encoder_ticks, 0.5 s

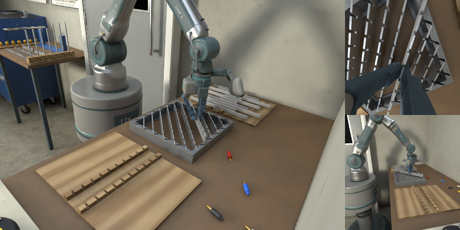R joints -5 26 112 0 41 45, 528 41 868, 2 0 -100, 64 76 1, 3. Torso joints 96. Base. Camera 954 -575 1273, -59 66 -47, 72 69 6
1994,2342,3324,2046,2513,2560,3,96,0,0,2048

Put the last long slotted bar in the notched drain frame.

1996,2355,3326,2052,2501,2551,0,96,0,0,2048
